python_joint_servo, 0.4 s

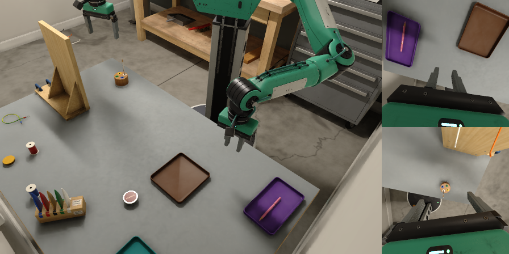R joints 10 88 -14 130 86 -88 40, 390 -426 1060, 0 0 -100, 0 -100 0, 110. L joints 62 31 -66 78 64 -92 27, 678 206 933, 0 0 -100, -25 -97 0, 33. Torso joints 736. Base. Camera 1304 264 1618, -67 -22 -71, -34 94 3
right.servo_j([0.179, 1.538, -0.243, 2.269, 1.505, -1.541, 0.705])
right.gripper.move(0.110)
left.servo_j([1.077, 0.535, -1.158, 1.359, 1.125, -1.614, 0.471])
left.gripper.move(0.033)
torso.move(0.736)
base.move(0.000, 0.000, 0.000)

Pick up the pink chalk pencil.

left.servo_j([1.072, 0.572, -1.148, 1.133, 1.131, -1.512, 0.131])
